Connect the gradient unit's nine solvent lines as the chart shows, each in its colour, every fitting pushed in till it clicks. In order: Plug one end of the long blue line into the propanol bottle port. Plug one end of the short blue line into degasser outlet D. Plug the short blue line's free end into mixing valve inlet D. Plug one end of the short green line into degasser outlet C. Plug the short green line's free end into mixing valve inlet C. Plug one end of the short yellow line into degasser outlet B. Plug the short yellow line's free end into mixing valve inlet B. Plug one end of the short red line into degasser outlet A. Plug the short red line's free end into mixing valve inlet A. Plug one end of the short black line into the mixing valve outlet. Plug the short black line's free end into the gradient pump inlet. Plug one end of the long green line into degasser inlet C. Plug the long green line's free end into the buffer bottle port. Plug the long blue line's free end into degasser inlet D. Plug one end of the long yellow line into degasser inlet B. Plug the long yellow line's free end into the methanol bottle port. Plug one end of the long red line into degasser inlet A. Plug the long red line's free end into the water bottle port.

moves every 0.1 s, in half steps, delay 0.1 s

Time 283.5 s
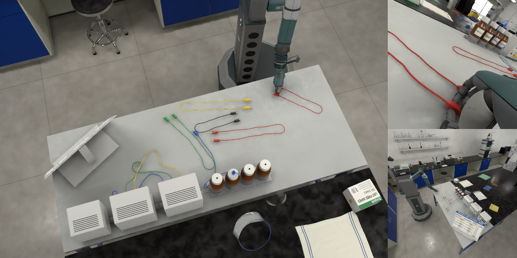C566 R604986528514599496471500404003t518534605i518562607m506544567e604850583

R502502499507460527500
R503502501505460528500m500501498
R503502501503460529500
R503502501500460528500
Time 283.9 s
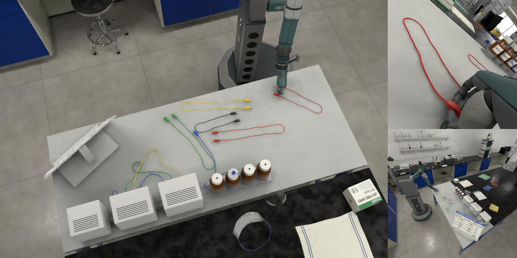C566 R603986528494600500499500400004t518534606i518561607m506544565e605849583

R503504501499460529500
R503504501497460529500
R503504501493460531500
R503504501491462532500
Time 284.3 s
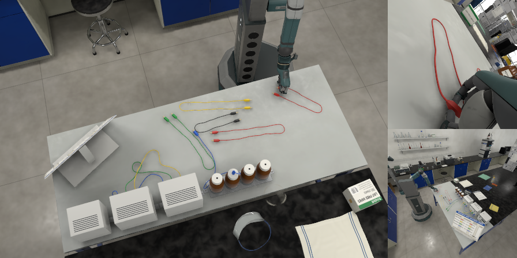C566 R603986527477597494524500403004t518534606i518561606m506545565e607850583

R503504501491462532500
R501504502487464531500
R501504504485466532500
R501506504483468533500
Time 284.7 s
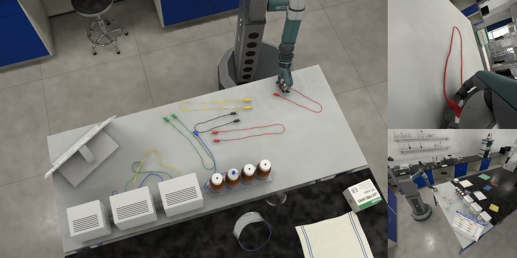C566 R603985527460589477548499412003t518535605i518561607m506545565e608851582

R501506502478470532500
R499506503478474530500
R499506503485484521500t500501500i500499500
Rt500499500i500501500
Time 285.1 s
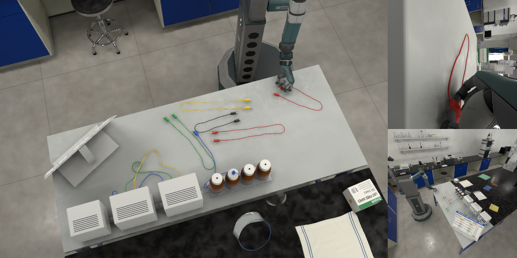C566 R603985526448574456564500424003t518535605i518561607m506545565e609855579

Rt500497500i499502500
hold
Ri500502501
Rt500503502i500497502m500499510
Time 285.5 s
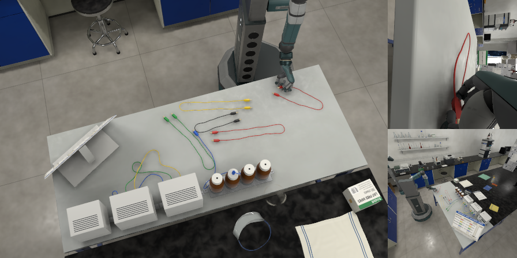C566 R603985526448572454565500424005t517533604i518562606m506545565e609856578

Rt500503502
hold
Rt501500501i500501501
Rt501499500i500499500m500501500
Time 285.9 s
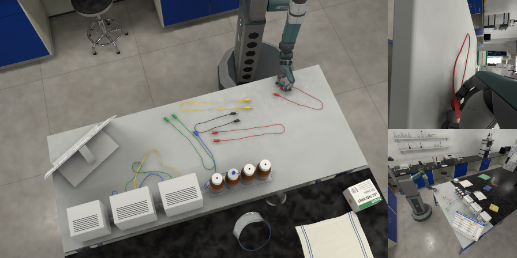C566 R603985526448572454565499424002t517535606i518561607m506543574e610856578

Rt501501499i500497499m500500497
hold
Rm500500497
Rm500500497
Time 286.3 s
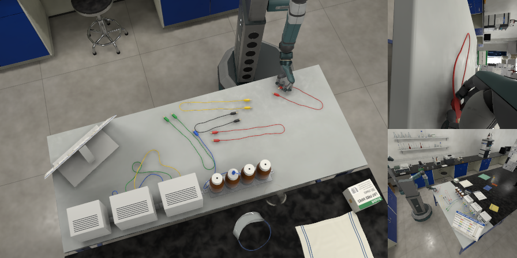C566 R603985526448572454565500424001t517535605i518560607m506543571e610856578

hold
Rt501502500i500498500m500500497
R499504503t501501500
R501502502t501500500i500499500m500500501
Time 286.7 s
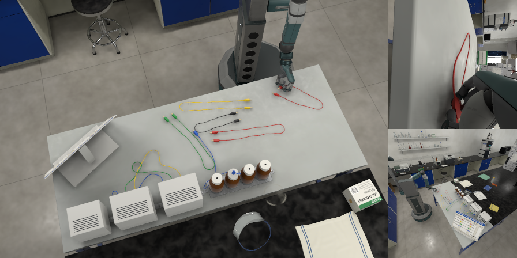C566 R603985526448572454565500424000t517536605i518559606m506544567e609856578

R500500500500500500500t500498500i500501500
Rt500496500i500504500
R500500500t500495501
Rt500497500
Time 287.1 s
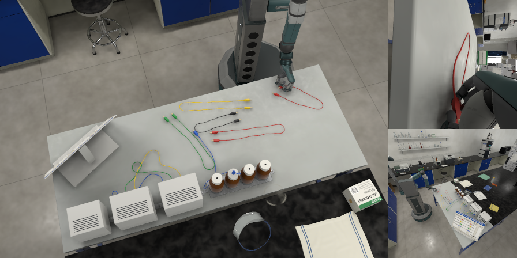C566 R603985526448572454565500424005t517533605i518562606m506544569e610856578

Ri499502500
hold
Rt499498500i499502500
Rt500496501i500503501m500500502
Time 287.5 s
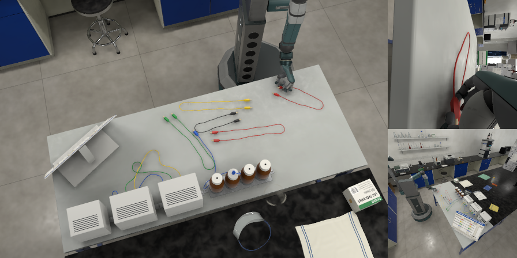C566 R603985526448572454565500424008t517531605i518564606m506544569e610856578

R500496500m500500504
R500490500i500502501m500500504
R501482502m500500503
R501472502t500499500
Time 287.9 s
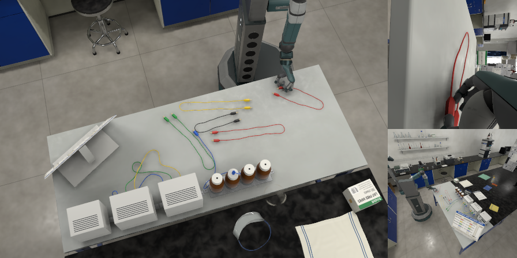C566 R603983526448572454566500424013t517528606i518567608m506543573e610854580

R500462500
R500472500
R500486500
hold
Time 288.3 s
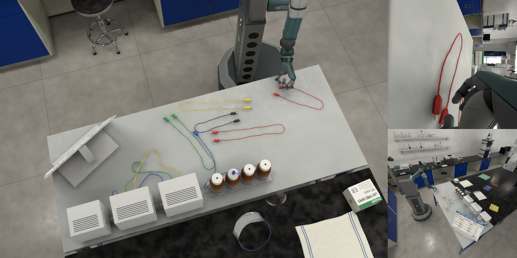C566 R603977526448572454566499424013t517527606i518567608m506543574e610850583

hold
R499486498503504497500t500499500i499501500
R499472498507508491500
R502472499513512484500
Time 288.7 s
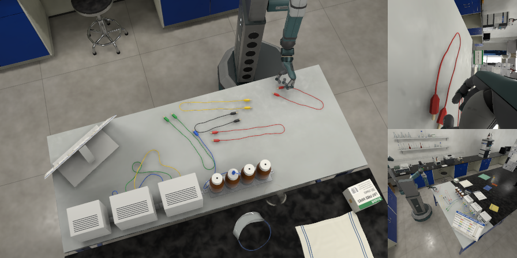C566 R603975526449574456564499424014t517527606i517567608m506543574e610848584

R505484502518516480500
R504506500516516481500
R502524499510512487500
R500524500504506494500
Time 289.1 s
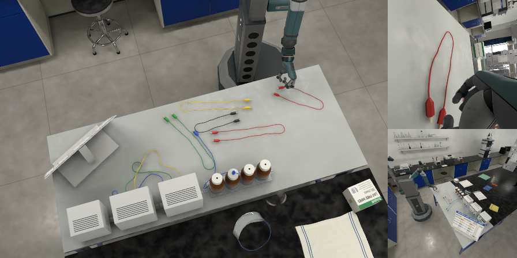C566 R604974527455584469556500417015t517526606i517568608m506543574e610843588

hold
R500500500
hold
hold
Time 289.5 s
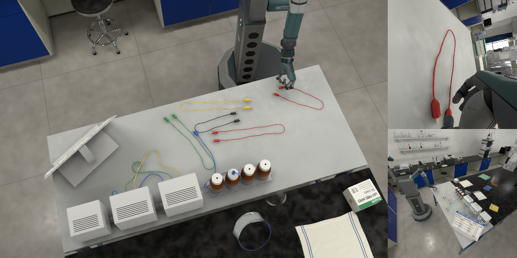C566 R604977527456585471555500416015t517526606i517568608m506543574e609845587

R500508500
R500516500
R500526500
R502530499
R500528500
